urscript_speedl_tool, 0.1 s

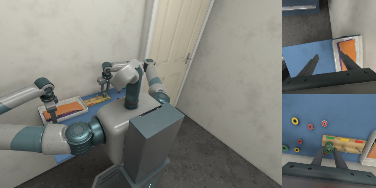R -218 752 1042, -11 99 13, -78 0 -63, 38. L -463 709 654, -11 98 13, -62 -17 76, 90. Base. Camera 1620, 8 57 82, 99 -14 0

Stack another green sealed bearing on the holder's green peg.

speedl(in_tool([0.006, -0.001, 0.025, 0.00, 0.00, 0.00]), a=5) # right
rq_move(190) # right
speedl(in_tool([0.000, 0.000, 0.000, 0.00, 0.00, 0.00]), a=5) # left
rq_move(75) # left
set_base([0.000, 0.000, 0.00])
